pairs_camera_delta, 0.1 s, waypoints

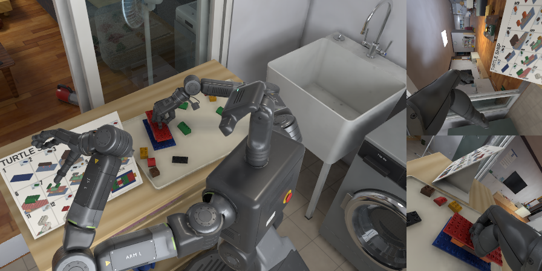R -177 -39 1604, -23 73 64, -90 9 -43, 0, tips 21 44 81, 17 48 125, 6 44 75, -10 40 66, -22 39 60. L -403 69 1012, -73 65 20, 51 72 -46, 96, tips 15 12 123, 21 -106 124, 4 -106 125, -13 -107 122, -28 -104 102. Base. Camera 1201, 4 -70 -72

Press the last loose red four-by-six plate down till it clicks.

R: position x=+0 y=+1 z=+2 rotation rx=-0.3 ry=+0.0 rz=-0.1 thumb thumb_x=+0 thumb_y=+0 thumb_z=+0 index index_x=+0 index_y=-1 index_z=+0 middle middle_x=+0 middle_y=+0 middle_z=+0 ring ring_x=+0 ring_y=+0 ring_z=+0 little little_x=+0 little_y=+0 little_z=+1 | L: position x=+0 y=+0 z=+0 rotation rx=+0.1 ry=+0.0 rz=+0.0 | base forward=+0 left=+0 turn_left=+0.0
